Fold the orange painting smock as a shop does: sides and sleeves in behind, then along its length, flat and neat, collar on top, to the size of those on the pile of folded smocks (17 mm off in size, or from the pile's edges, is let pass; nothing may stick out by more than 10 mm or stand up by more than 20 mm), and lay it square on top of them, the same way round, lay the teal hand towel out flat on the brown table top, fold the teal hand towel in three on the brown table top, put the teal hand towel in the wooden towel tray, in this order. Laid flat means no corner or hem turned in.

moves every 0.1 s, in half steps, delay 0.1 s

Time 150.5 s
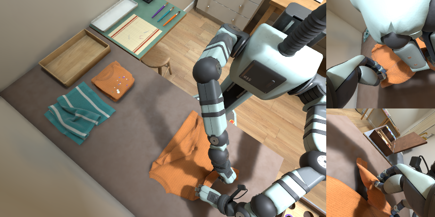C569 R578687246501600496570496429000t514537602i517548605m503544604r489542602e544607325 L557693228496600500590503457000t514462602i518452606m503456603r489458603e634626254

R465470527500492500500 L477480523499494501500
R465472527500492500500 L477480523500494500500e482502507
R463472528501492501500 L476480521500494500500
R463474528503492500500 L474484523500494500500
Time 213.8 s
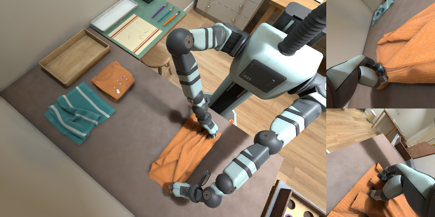C569 R574703299503600498576496435040t512513605i518565605m503565605r489566602e522603349 L531706231496600500599504489009t513470604i517447605m504448605r489452602e610644274

R500488500
R503480500
R506472500i500501500m500501500r500501500e500484511
R511470500501502501500e504480510
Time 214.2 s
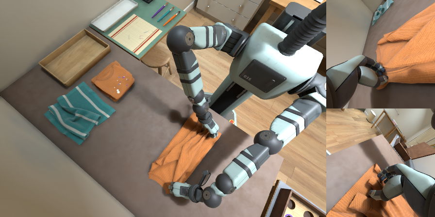C569 R574700299503600498576496435040t512513605i518565605m503565605r489566602e522601350 L531706231496600500599504489009t513470604i517447605m504448605r489452602e610644274

R523470497500504503500
R537478494499508501500
R547488490500508500500t500499500
R550496490500506500500
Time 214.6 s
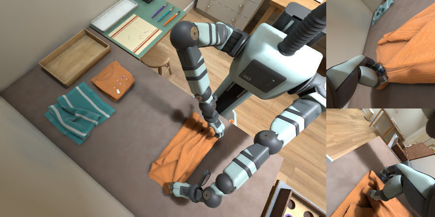C569 R580695298502600497573496432041t512513604i518566605m503566605r489567602e525597350 L531706231496600500599504489009t513470604i517447605m504448605r489452602e610644274

R547502490500504500500
R535512493
R523518494
R514514497
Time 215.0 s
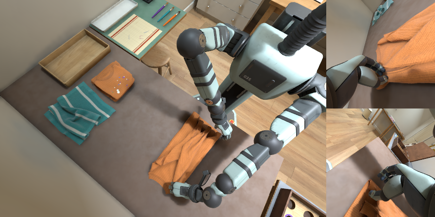C569 R589697296502600498571497430042t512512604i518566605m503566605r489567602e530598342 L531706231496600500599504489009t513470604i517447605m504448605r489452602e610644274

R510510499
hold
hold
hold
R500504500
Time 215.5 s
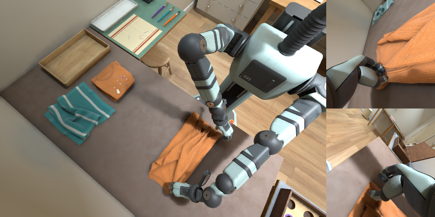C569 R590698295502600497571496430042t512512604i518566605m503566605r489567602e531599340 L531706231496600500599504489009t513470604i517447605m504448605r489452602e610644274

R500510497
R499516496500498500500
R499518496500496500500t501501500
R499520493
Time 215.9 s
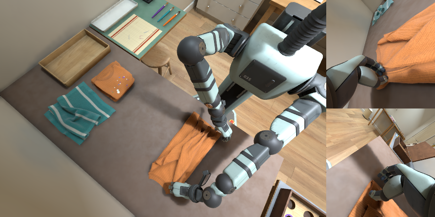C569 R589701295502600497572496431042t512512604i518566605m503566605r489567602e531602339 L531706231496600500599504489009t513470604i517447605m504448605r489452602e610644274

R499522493500498500500
R499516496500498500500
R499510499500498500500
hold
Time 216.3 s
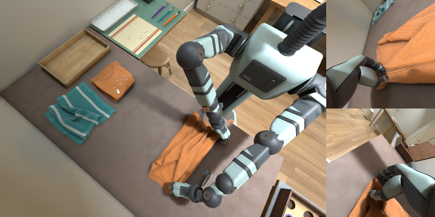C569 R589705294503600498573497432041t513513605i518566605m503566605r489567602e531605338 L531706231496600500599504489009t513470604i517447605m504448605r489452602e610644274

R501500499
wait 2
Rt500502500i500499500m500498500r500498500
Rm500499500r500495500
Rt500509499i499495500m500497499r500494500
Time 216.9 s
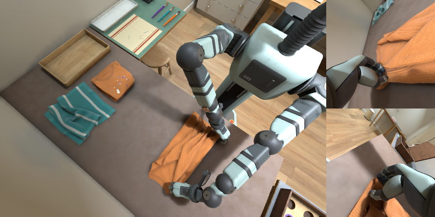C569 R589705293502600498574497432040t513514605i518566605m503565605r489566602e531605337 L531706231496600500599504489009t513470604i517447605m504448605r489452602e610644274

Rt500502500i500498500m500498500r500499500
Rt500505500i500497500m500498500r500498500
Rt500499500i500499500
Ri500500501
Rt500507499i500496500m500498500r500496500
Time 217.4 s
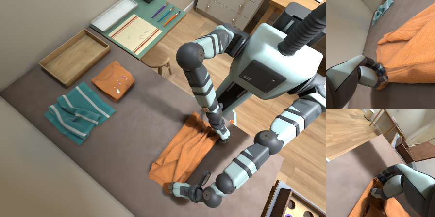C569 R589705293502600498573497432032t513518604i518562605m503563605r489561602e531605337 L531706231496600500599504489009t513470604i517447605m504448605r489452602e610644274

Rt500501500i500499500m500499500r500498500
Rt500502500i500496500m500496500
Rt500503500i500496500m500498500r500497500
Rt500499500i500499500m500499500r501500500
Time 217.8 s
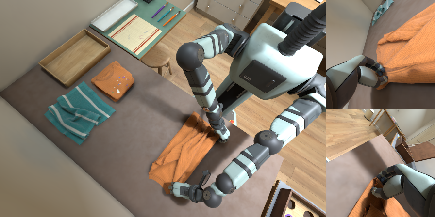C569 R589705293503600498573497432026t513521604i518559606m503560605r489558602e531605337 L531706231496600500599504489009t513470604i517447605m504448605r489452602e610644274

Rt500501500i500498500m500497500r500498500
Rt500502500i500497500m500499500r500497500
Rt501510498i500493498m500497499r500495500
Rt501517495i500489497m500496498
Rt501518494i499490496m500494498r500497500
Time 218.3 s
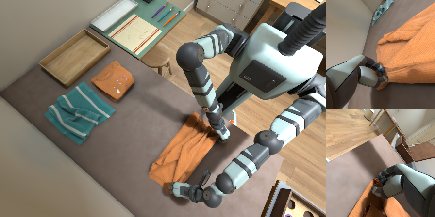C569 R589705293503600498573497432020t513524604i518555605m503558605r489555602e531605337 L531706231496600500599504489009t513470604i517447605m504448605r489452602e610644274

Ri499493498r500497500
Rt501507498i500495499m500497500
Rt501507498i500494499m500498500r500498500
Rt501508497i500493498m500498500r500498500
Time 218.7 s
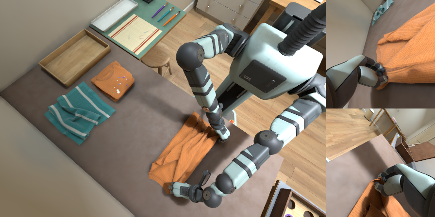C569 R589705293503600498573497432003t514536601i517549604m503553603r490551602e531605337 L531706231496600500599504489009t513470604i517447605m504448605r489452602e610644274

Rt501509497i500492498m500497500r500497500
Rm500497500
Ri500491497r500498500
Rt501510496m500497499r500497500
Rt501511496i499490497m500497499
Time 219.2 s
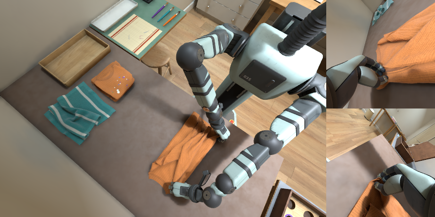C569 R589705293503600498573497432001t514536602i518548604m503550604r490548603e531605337 L531706231496600500599504489009t513470604i517447605m504448605r489452602e610644274

Rm500497499
Rm500497499
Rt501512495i499489496m500496499r500499499
Rr500498500
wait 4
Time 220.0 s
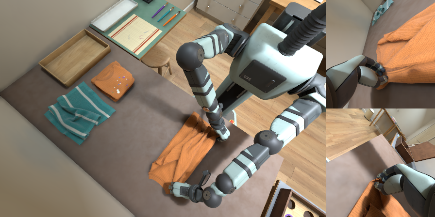C569 R589705293503600498573497432000t514536602i518548605m503549604r489544603e531605337 L531706231496600500599504489009t513470604i517447605m504448605r489452602e610644274

Ri498489496
hold
Rt501513495
Ri500488496m500496499
R501498501t502513494
R500494503t502514494i500487495r500499499
R496488504m501496498r500498499
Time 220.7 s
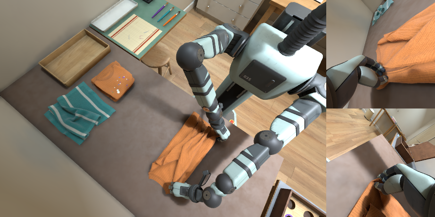C569 R589705293503600498574497432000t513536603i518548606m503548604r490544603e531605337 L531706231496600500599504489009t513470604i517447605m504448605r489452602e610644274

R494486506
R493488510506500506500r500499500
R491490511511500511500
R489494511513500516500
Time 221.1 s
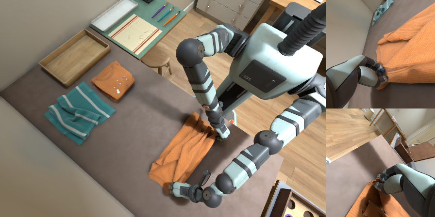C569 R587702295501600499574499432000t514536603i518548606m504548604r489543602e531602339 L531706231496600500599504489010t513470604i517447605m504448605r489452602e610644274

R489498511516500518500
R490502513514500517500
R491506511511500514500
R493506507508500509500
